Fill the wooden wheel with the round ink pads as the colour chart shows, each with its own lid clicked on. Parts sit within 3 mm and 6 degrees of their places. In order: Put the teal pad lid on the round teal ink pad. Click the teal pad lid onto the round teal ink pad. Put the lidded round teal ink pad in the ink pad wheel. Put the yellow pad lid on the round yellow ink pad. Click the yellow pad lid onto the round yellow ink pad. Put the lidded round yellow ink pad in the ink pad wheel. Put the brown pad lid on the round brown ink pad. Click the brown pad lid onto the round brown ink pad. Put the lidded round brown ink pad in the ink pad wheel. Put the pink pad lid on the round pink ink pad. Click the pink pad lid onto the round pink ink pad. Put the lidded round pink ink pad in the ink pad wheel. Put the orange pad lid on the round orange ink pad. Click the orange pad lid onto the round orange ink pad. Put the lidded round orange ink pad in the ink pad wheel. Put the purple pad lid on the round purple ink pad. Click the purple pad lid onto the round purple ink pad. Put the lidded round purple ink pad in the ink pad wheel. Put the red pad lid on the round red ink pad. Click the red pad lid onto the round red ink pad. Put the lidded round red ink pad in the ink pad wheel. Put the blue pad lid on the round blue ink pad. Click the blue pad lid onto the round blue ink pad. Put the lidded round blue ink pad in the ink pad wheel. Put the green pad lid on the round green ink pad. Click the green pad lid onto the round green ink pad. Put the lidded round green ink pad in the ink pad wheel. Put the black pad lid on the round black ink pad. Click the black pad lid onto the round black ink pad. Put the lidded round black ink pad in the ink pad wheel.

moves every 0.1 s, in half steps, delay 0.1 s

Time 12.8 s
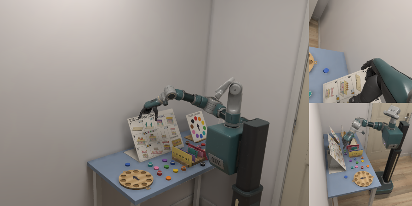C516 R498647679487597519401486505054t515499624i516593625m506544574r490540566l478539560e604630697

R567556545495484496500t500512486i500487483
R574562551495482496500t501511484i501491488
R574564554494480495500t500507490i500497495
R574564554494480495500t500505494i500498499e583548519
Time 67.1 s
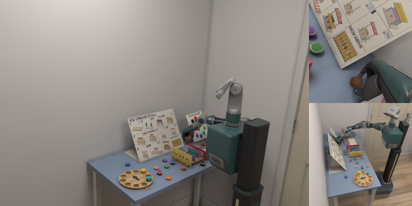C516 R573716754505599514408499539017t514524624i515568625m507544565r490542558l478541553e666664699

R500498497t500499500i500501500
R500494497t500498500i500502500
R500480497t500498500i500502500
R504468495t500495500i500506500m500500501r500500501l500500501
R524474486m500499505r500500503
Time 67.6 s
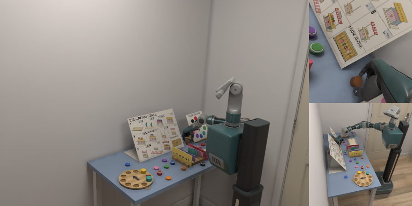C516 R573714754505599514408499539021t514522624i515571626m507544565r490542558l478541553e666663699

R544492479t501497500m500500506r500500504l501497503
R539510481m499500506r500500504l501498504
R516522490m499500504
R500540497r499500502
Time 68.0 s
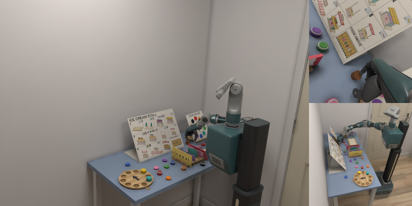C516 R580713751505599514408499539026t515518624i515576626m506544572r490542562l479539556e673662697

R498554499m500500502r499500502l500500502
R503554497e496512499
R507548495r500499501l500500502e497506500
R507524495i501506502
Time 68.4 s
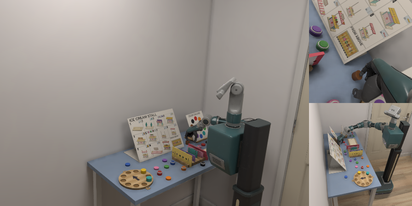C516 R578715752501599517408494539024t515518624i514572624m506543574r489542564l478539559e673663697

R504500495r500499501
R503490497i502505502
R496486499
R474486507r500499501
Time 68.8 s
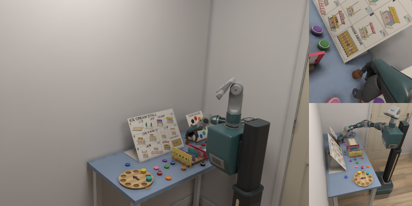C516 R579714752504599514408498539027t515518624i516577626m506544574r490541565l478539560e673662697

R454490514i499499500
R461496512i499498499
R483498504
Ri500498499
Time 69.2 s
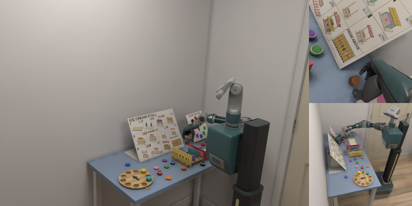C516 R573712754505599514408499539027t515518624i515577626m506544574r490540566l478539560e666662700

hold
hold
hold
R497512497
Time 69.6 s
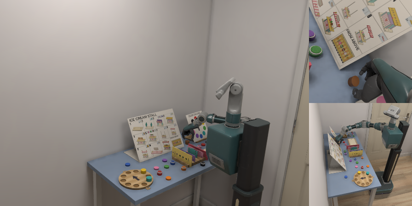C516 R573712754505599514408499539026t515518624i515575625m506544574r490540566l478539560e666662700

R496522499
R496526499
R498520499t500503500i500499500
R500512497t500508500i500493500
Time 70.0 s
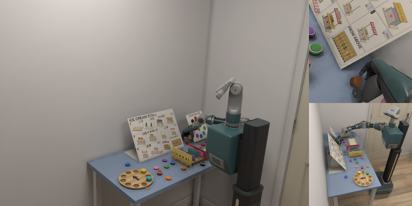C516 R572717755505599514408499539026t515519624i515575625m506544574r490540566l478539560e665664699

R500506497t500512500i500489500
Rt500512500i500489500
Rt500503500i500496500
Rt501505498i501495498m500500499r500500499l501500499
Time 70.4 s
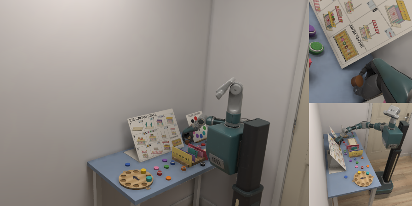C516 R572717754505599514408499539016t515525625i515569626m506544574r490540566l478539560e665665699

R500498497t501511497i501490497m500500497r500500497l501500497
R500486497t502514495i502487496
R500468497t501514496m500500497r500500497l501500497
R497446495t501515496i502486496m500500497r500500497l501501497
R492430488500502500500m500500497e501474506
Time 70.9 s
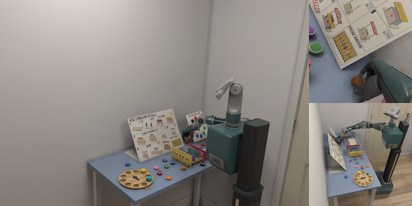C516 R572714754505599514408499539015t515526624i516568625m506544571r490540563l479539556e665663700

R477420468m500500497r500500497l500500498e495468509
R460420445500502500500m500500497r500501497l500500498
R443442424
R434468411500502500500m500500497r500501498l500501498
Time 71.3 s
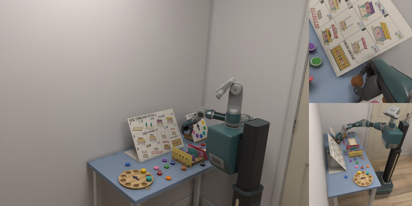C516 R567698747505599514409499541015t515526624i516568625m506544567r490540559l479540553e663658702

R430490405
R429498404501502498500
R430500403501502498500m500501498r500501498l500501499
R429500401500502500500e438504508
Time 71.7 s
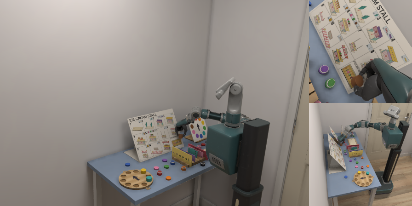C516 R553696728506599514409499542015t515526624i515568625m506544564r490541558l478541552e653659703

R427498403
R429500404500502500500r500502499
R429500404
R429502404500502500500
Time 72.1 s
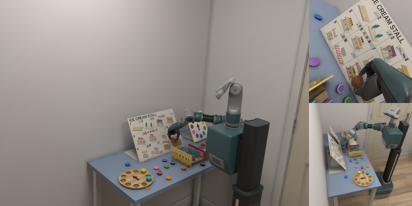C516 R538696709506599514410499543015t515526624i515568625m506545563r490543556l478541551e637661704

R430506405500502500500
R435514412e416510485
R450530432500502500500
R467542455
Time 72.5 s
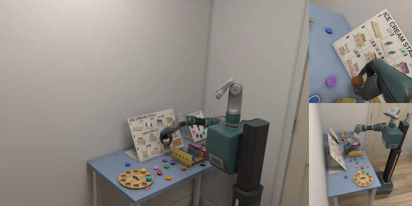C516 R524698691506599514410499544015t515526624i515568625m506545563r490543556l478541551e621663701

R485542477
R495532491
R500518497
hold
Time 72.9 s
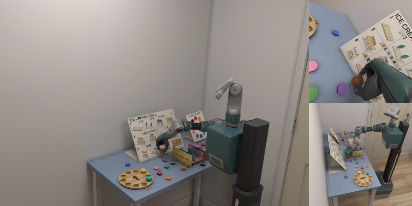C516 R522706687506599514411499545015t515526624i515568625m506545563r490543556l478541551e619667700

hold
hold
R500496497
R500486497e500484500
R500470497e500468500
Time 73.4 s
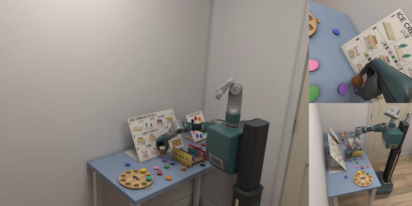C516 R522706686506599514410499545015t515526624i515568625m506545563r490543556l478541551e619667700

R500454497e500454500
R500446497e499450502
R500444497e499450502
R500450497e500456500
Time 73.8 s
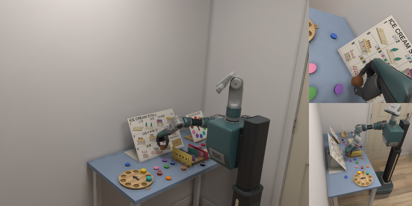C516 R522695687506599514410499545015t515526624i515568625m506545563r490543556l478541551e619657700

R500452497e500456500
R500458497e500458500
R500460497e500460500
R500462497e500462500
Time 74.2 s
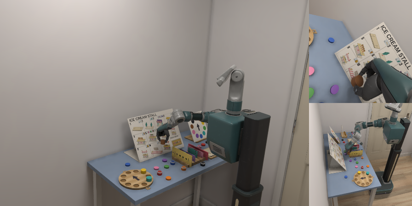C516 R522686686506599514410499545015t515526624i515568625m506545563r490543556l478541551e619648700

R500462497e500462500
R500462497e500462500
R500462497e500462500
R500464497e500464500
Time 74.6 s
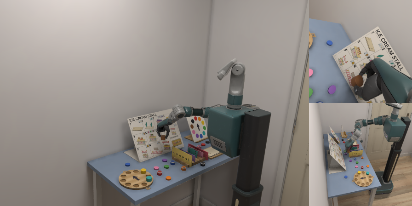C516 R522678686506599514410499545015t515526624i515568625m506545563r490543556l478541551e619640700

R500472497e501468498
R500484497e501480498
R500496497
hold
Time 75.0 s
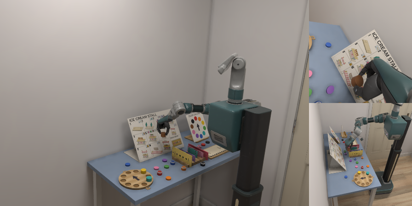C516 R522675686506599514410499545015t515526624i515568625m506545563r490543556l478541551e619635700

hold
hold
hold
B499507502
Rt502515497 B497519507
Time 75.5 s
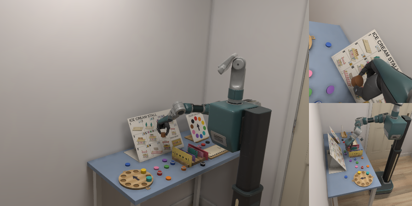C516 R522675686506599514410499545015t515526624i515568625m506545563r490543556l478541551e618636699

B495535513
B492548518
B491557520
B490560521
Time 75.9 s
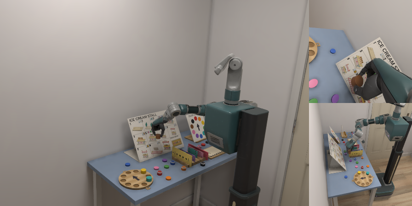C516 R507675673505599514409499541015t515526625i515568625m506545563r490543556l478541551e600636687

B490558521
B491552519
B493542515
B496529510
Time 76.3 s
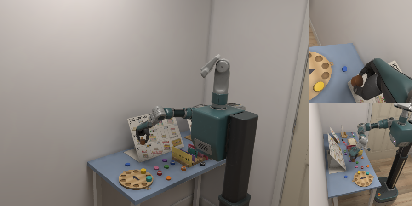C516 R487675652505599514407499536015t515526625i515568625m506545563r490543556l478541551e583636675

B498514505
hold
hold
hold
